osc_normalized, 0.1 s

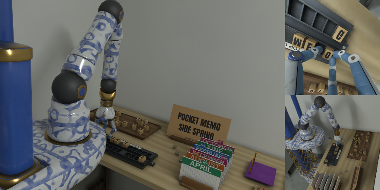R 374 87 38, -1 4 -100, 3 100 4, 22, tips 0 -37 146, 8 5 147, -8 5 147. Base. Camera -536 -602 611, 84 46 -30, 51 -86 10

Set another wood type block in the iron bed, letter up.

[0.000, 0.000, 0.000, 0.000, 0.000, 0.000, 0.71, 0.000, 0.000, 0.000, 0.000, 0.000, 0.000, 0.000, 0.000, 0.000, 0.000, 0.000, 0.000]
